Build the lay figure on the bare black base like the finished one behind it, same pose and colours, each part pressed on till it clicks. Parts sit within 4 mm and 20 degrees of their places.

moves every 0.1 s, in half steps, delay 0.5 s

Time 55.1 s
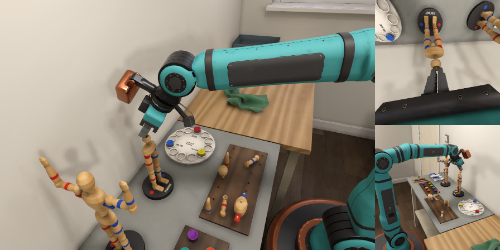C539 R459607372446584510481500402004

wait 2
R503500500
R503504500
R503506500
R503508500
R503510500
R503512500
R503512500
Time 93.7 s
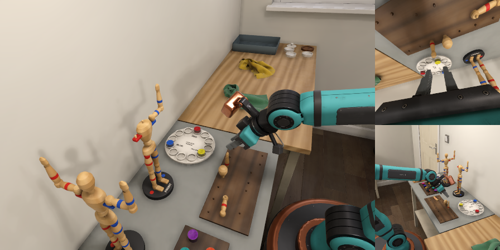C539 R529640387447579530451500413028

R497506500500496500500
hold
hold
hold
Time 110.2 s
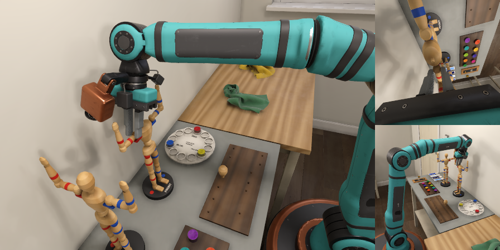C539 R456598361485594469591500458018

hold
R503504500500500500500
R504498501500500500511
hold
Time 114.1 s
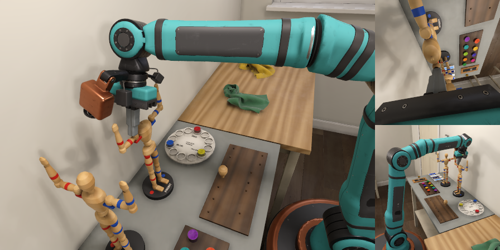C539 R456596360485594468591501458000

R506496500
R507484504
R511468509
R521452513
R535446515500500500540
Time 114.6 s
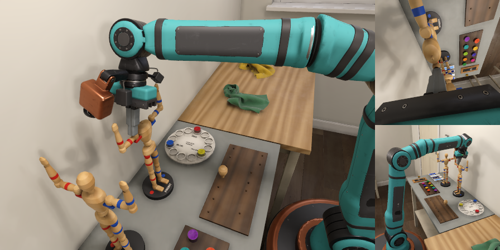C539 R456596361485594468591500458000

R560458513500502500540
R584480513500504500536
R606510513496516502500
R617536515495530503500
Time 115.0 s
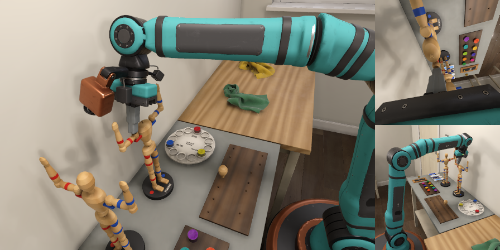C539 R457593362485594468591500458000

R620560515490544505500
R616574517491552508500
R610586520489558509500
R605594520489562509500
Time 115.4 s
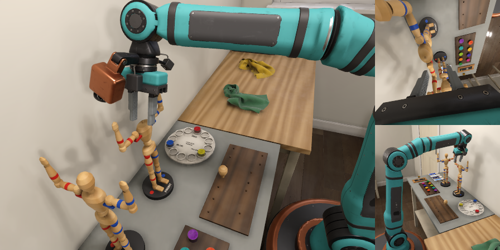C539 R468589364484593468590500456044

R601598522491564511500
R596602524492566512500
R595604525494568513500
R595604525494570516500
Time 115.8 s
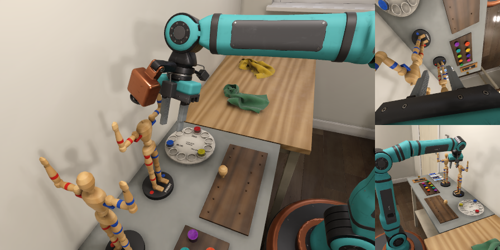C539 R484597366474591468578500438044

R596604524495570514500
R596604524497570516500
R595606522500570516500
R591606521500568516500
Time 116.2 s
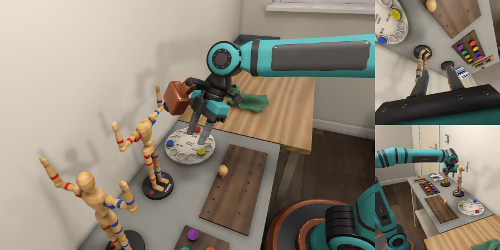C539 R499613370459588474553500415044

R573602517501562514500
R552594514502552513500
R525576511503540508500
R505558510503528505500
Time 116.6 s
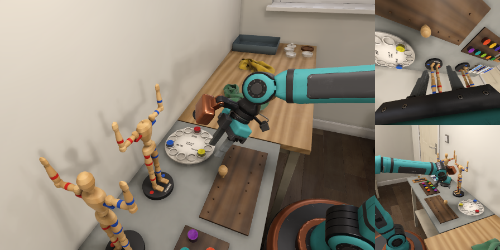C539 R515631374444583492513499401044

R496536507
hold
R499506502
hold
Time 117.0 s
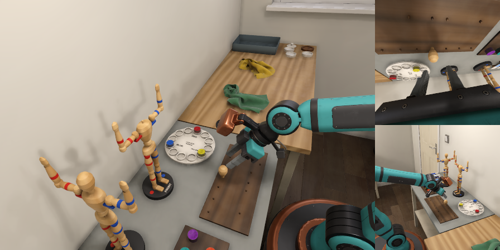C539 R525647377439578511483500402044

hold
hold
hold
R498498499
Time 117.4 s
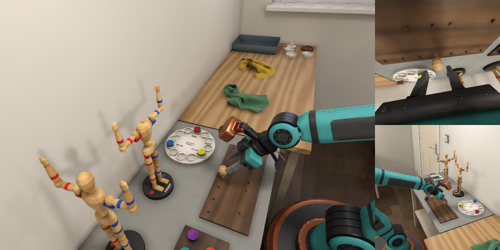C539 R524651378439577515476500403044

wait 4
R494508500
R487518502
R476532506
R471540506
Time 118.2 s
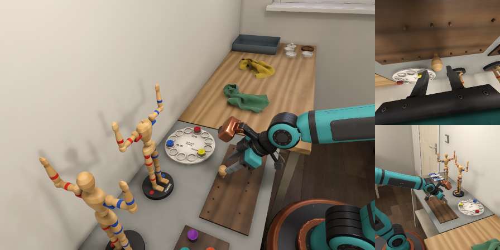C539 R524651377439577515476500403044

R471538506
R478530504
R486518504
hold
hold
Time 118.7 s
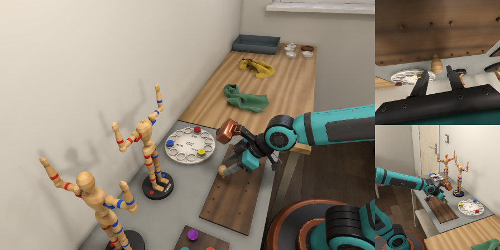C539 R521655378439577515476500403044

hold
hold
R501498498499500502460
R501498498499500502460
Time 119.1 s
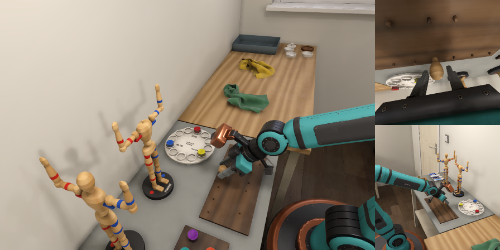C539 R518659379439577515476500403044

R501498498500500500468
hold
R500490500
R500474500
R492446501
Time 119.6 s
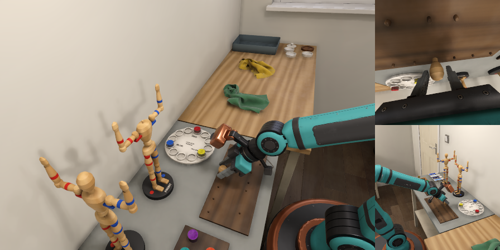C539 R517660379439577515476500403032

R476416500
R460392500
R446378498
R439370497499502502500
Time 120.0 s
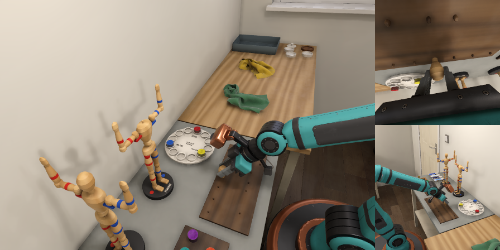C539 R517659379439577515476500403030

R435366496
R433364494
R433364491
R429364490502502501500
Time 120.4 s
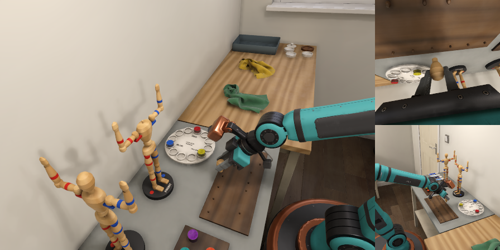C539 R514647379439578515476500403030

R427366489
R423368488
R421372487
R416376487
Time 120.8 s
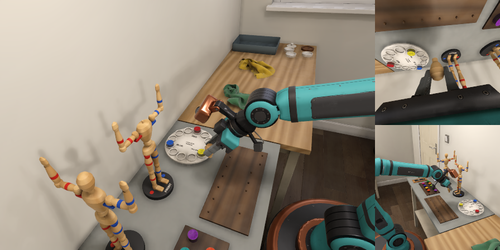C539 R503627378439578515475500403030

R408382486499502502500
R398392485
R391406484
R393428486
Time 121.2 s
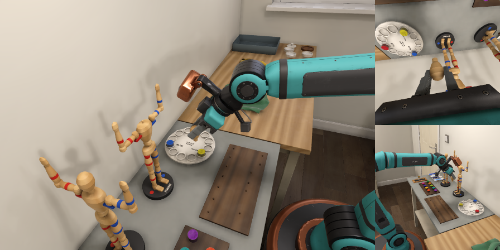C539 R493609377439578516474500403030

R401456488
R420484491
R444508494
R469516496
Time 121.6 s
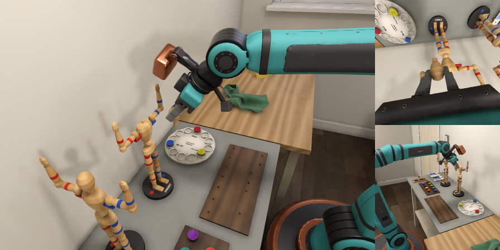C539 R479590375439578517474500404030

R487514499
hold
hold
hold
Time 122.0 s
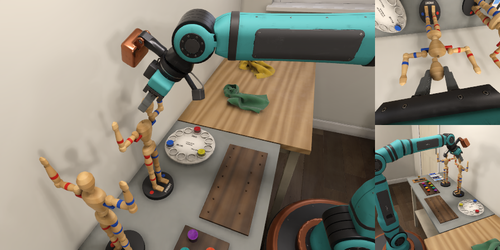C539 R463582373439578517473500404030

hold
R502500501
R500504500
R501508498
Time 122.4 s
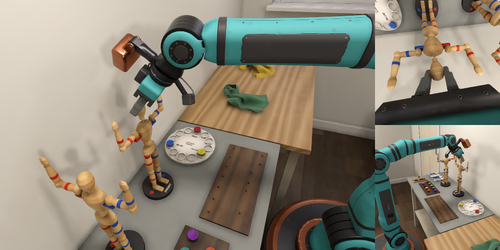C539 R459584373439577517473500404030

R501510498
R501510498
R503510500
R503512500
R503514500
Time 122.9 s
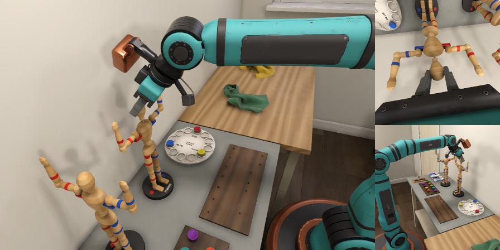C539 R459585373439577517473499404030

R500516500
R500518500
R500518500501500498500
R501516498
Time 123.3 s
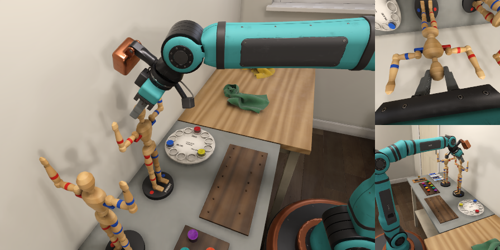C539 R459586372438577517473500404030

R500518500
R500498500500500500500
hold
hold
